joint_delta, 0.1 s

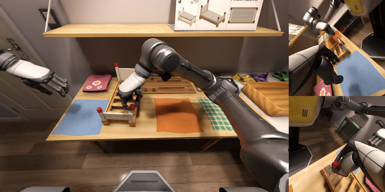R joints 69 31 -41 129 101 -84 -8, 402 56 946, -1 -1 -100, -44 90 -1, 7, tips 16 34 134, 17 67 135, 7 48 68, -11 47 60. L joints 7 98 14 120 133 -76 -57, 445 395 982, 14 0 -99, -1 100 0, 49, tips 13 -18 134, 25 -84 135, 6 -83 135, -11 -84 131. Torso joints 576. Base. Head 0 45. Camera 135 2 1277, 70 0 -71, 0 -100 0

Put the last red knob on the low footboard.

R499488491496495502489493t501512497i502488496m500500500r500499500 L500500500500500500500499t500500500i500500500m500500500r500500500 B500500500
